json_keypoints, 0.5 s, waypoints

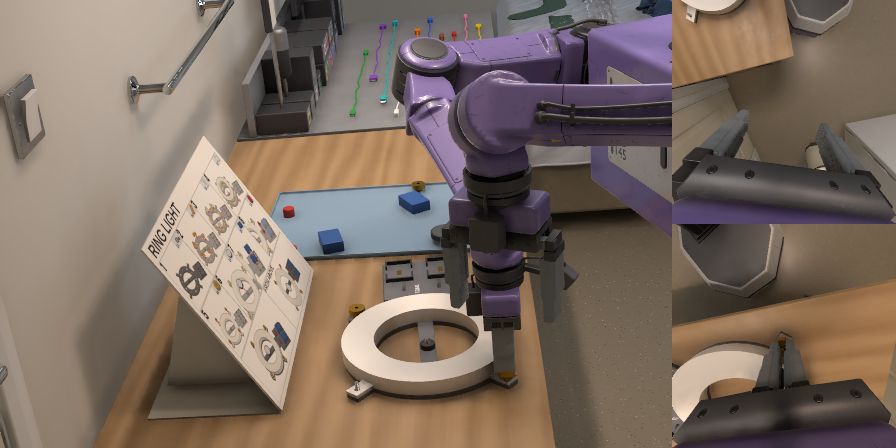R 382 79 41, 0 0 -100, 36 93 0, 9. L 472 329 281, 0 0 -100, -72 69 0, 94. Base. Camera 855 1316 868, -19 -89 -41, -96 26 -12
{"right": {"points": [381.6, 79.6, 160.7, 376.7, 66.0, 40.7, 387.0, 92.8, 40.7]}, "left": {"points": [472.4, 328.8, 400.5, 431.2, 368.1, 280.5, 513.5, 289.2, 280.5]}, "base": [0.0, 0.0, 0.000]}

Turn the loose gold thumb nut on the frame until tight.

{"right": {"points": [381.7, 78.3, 161.1, 391.4, 67.4, 41.1, 372.1, 89.5, 41.2]}, "left": {"points": [471.9, 328.4, 400.9, 430.9, 367.8, 280.8, 513.1, 288.9, 280.9]}, "base": [0.1, 0.0, 0.000]}
